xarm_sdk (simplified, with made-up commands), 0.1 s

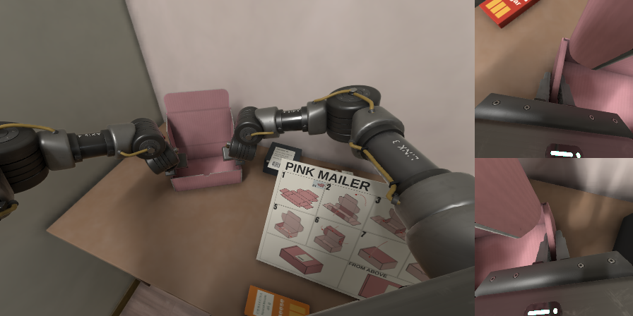R 663 -130 45, 63 -3 -78, -4 -100 1, 9. L 666 105 41, 61 1 -79, -3 -100 -3, 15. Base. Camera 123 -17 594, 68 -15 -71, -22 -98 0
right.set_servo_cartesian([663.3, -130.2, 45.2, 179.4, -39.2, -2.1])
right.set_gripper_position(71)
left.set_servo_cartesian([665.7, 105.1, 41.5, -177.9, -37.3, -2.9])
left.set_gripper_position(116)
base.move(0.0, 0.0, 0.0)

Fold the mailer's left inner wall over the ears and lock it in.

right.set_servo_cartesian([665.5, -128.2, 37.9, 179.5, -41.3, -0.6])
right.set_gripper_position(0)
left.set_servo_cartesian([670.7, 105.0, 23.2, -177.3, -39.9, -2.6])
